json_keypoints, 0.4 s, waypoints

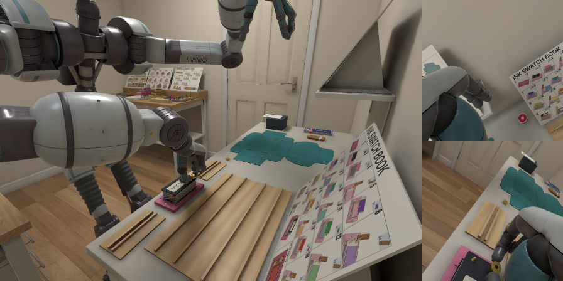R 527 9 46, -1 0 -100, 0 100 0, 7, tips 24 38 133, 27 76 135, 9 55 81. L 660 240 496, 0 0 -100, -100 0 0, 119, tips 22 14 152, 30 -130 154, 6 -130 154. Base. Camera 906 -455 412, -51 78 -36, 84 54 -2
{"right": {"points": [527.5, 9.0, 166.4, 526.6, -4.5, 46.4, 526.7, 22.9, 46.4], "thumb": [24.4, 37.9, 132.9], "index": [27.0, 76.2, 134.7], "middle": [8.7, 55.2, 80.7]}, "left": {"points": [659.9, 240.0, 615.7, 590.2, 239.7, 495.7, 729.2, 239.8, 495.6], "thumb": [21.5, 13.6, 151.9], "index": [29.9, -129.7, 153.6], "middle": [5.8, -130.2, 154.5]}, "base": [0.0, 0.0, 0.000]}

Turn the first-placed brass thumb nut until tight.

{"right": {"points": [527.5, 9.0, 168.0, 526.6, -3.9, 48.0, 526.7, 22.4, 48.0], "thumb": [24.4, 38.7, 132.9], "index": [26.5, 77.0, 134.7], "middle": [8.7, 53.8, 91.7]}, "left": {"points": [660.0, 239.8, 615.7, 590.3, 239.6, 495.8, 729.3, 239.6, 495.6]}, "base": [0.1, 0.1, 0.000]}
